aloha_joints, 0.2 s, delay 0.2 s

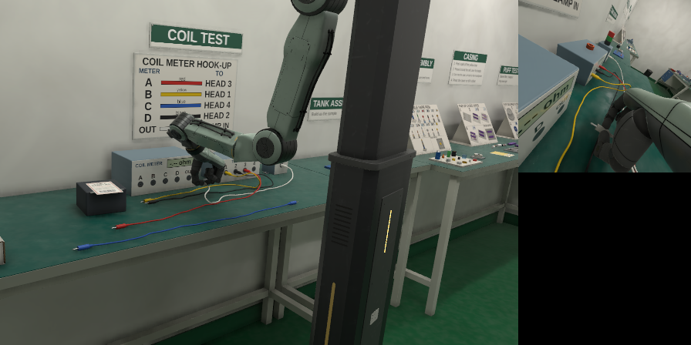R joints -3 7 90 -38 -99 104, 528 -114 34, 13 -4 -99, -25 -97 0, 0, tips 24 43 128, 26 66 130, 8 54 76, -14 51 68. Torso joints 781. Base. Camera -566 1073 510, 57 -78 -25, -79 -60 8
[-0.044, 0.123, 1.562, -0.667, -1.734, 1.820, 0.00, 0.024, 0.043, 0.128, 0.026, 0.066, 0.130, 0.008, 0.054, 0.076, -0.014, 0.051, 0.068, 0.781, 0.000, 0.000, 0.000]

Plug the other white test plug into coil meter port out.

[-0.038, 0.133, 1.547, -0.662, -1.721, 1.809, 0.00, 0.027, 0.058, 0.120, 0.028, 0.051, 0.122, 0.008, 0.054, 0.076, -0.014, 0.051, 0.067, 0.781, 0.000, 0.000, 0.000]
